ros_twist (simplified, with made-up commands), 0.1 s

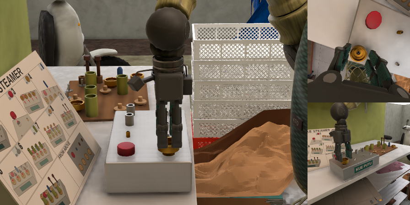R 548 115 125, 0 -1 -100, -12 -99 1, 52. Camera 732 1112 581, -14 -92 -35, -99 16 -2

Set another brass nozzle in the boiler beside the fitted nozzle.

twist: {linear: {x: -0.007, y: -0.078, z: 0.040}, angular: {x: 0.00, y: 0.00, z: 0.00}}
gripper: {position: 0.052}
